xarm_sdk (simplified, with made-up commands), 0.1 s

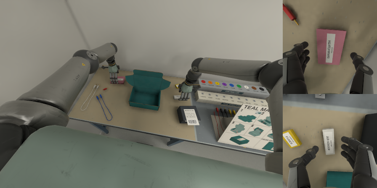R 606 -226 53, -1 -1 -100, -98 -17 1, 62, tips 0 -41 145, 23 39 147, 0 39 147, -23 39 147. L 697 366 54, 0 -1 -100, 99 13 0, 115, tips 0 68 145, 23 -65 147, 0 -65 146, -23 -66 147. Base. Head 11 56. Camera 125 14 702, 55 11 -83, 19 -98 0
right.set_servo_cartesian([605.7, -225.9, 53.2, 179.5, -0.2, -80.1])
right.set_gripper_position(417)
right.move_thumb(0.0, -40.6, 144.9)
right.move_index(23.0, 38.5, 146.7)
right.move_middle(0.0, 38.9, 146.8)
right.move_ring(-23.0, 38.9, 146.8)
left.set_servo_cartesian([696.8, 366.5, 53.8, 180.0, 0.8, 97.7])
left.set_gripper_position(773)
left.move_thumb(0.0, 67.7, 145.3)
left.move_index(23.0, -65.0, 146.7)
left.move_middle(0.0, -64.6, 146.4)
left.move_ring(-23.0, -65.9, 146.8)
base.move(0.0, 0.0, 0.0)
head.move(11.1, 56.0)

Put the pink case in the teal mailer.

right.set_servo_cartesian([607.7, -225.2, 23.3, 179.6, -0.3, -80.0])
right.set_gripper_position(281)
right.move_thumb(0.0, -29.0, 144.9)
right.move_index(23.0, 26.9, 146.7)
right.move_middle(0.0, 27.3, 146.8)
right.move_ring(-23.0, 27.2, 146.8)
left.set_servo_cartesian([698.9, 368.5, 22.1, 179.9, 0.7, 98.0])
left.set_gripper_position(653)
left.move_thumb(0.0, 57.6, 144.8)
left.move_index(23.0, -54.5, 146.7)
left.move_middle(0.0, -54.0, 146.4)
left.move_ring(-23.0, -55.8, 146.3)
base.move(-0.1, 0.0, 0.0)
